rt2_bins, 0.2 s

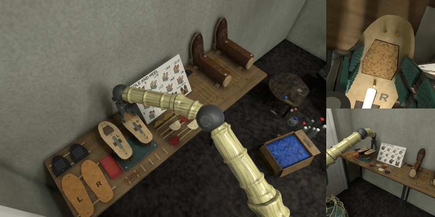R 966 3 166, 1 1 -100, 10 -99 -1, 62. Base. Camera 267 175 1299, 46 -28 -84, -55 -83 -3

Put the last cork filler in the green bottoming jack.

0 127 122 140 128 128 128 113 128 128 128
